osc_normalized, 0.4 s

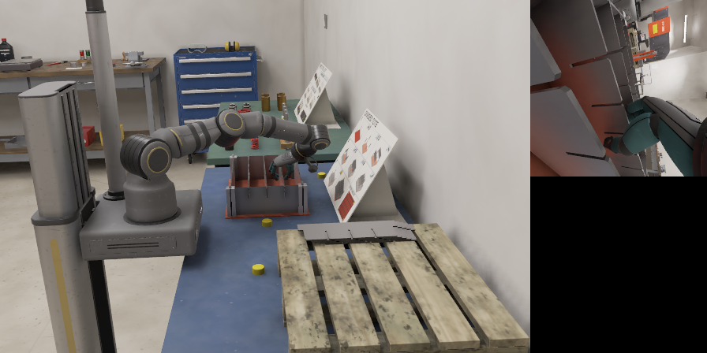R 427 391 850, -3 52 -85, -99 10 10, 18, tips 13 24 105, 20 54 105, 5 54 106. Base. Camera 320 -1358 1444, 3 95 -32, 100 -4 -3

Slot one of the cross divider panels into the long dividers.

[0.053, -0.081, 0.304, -0.146, -0.226, 0.098, 0.03, -0.001, -0.068, 0.000, 0.000, 0.070, 0.000, 0.000, 0.071, 0.000, 0.000, 0.000, 0.000]
